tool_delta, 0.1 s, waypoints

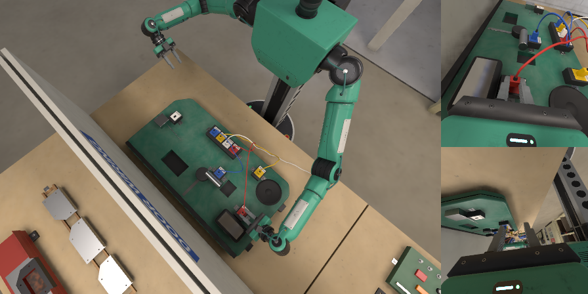R -244 938 812, 54 67 -51, 70 -2 71, 42. L 110 1038 33, -59 56 58, 69 -1 72, 21. Base. Camera 1145, 0 94 33, 100 0 0

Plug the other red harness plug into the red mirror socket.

R500499500500501499500 L491500507500500501479 B501500500
